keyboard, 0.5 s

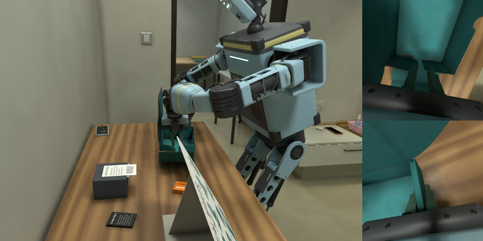R -32 530 1296, -49 87 0, 1 1 100, 13. L -7 475 1074, 10 100 -1, 100 -10 -2, 23. Base. Camera 1333, 1 33 95, 100 -2 0

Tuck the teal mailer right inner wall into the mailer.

R> d1 r5 x6 L> d2 r11 s1
